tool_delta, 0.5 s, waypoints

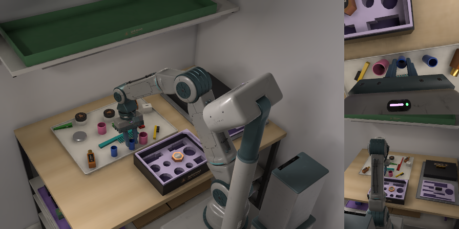R -117 1104 1164, 11 98 -17, -84 0 -55, 26. Base. Camera 1145, 3 63 77, 100 -4 0

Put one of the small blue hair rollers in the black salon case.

R571466443500500500474 B500500500
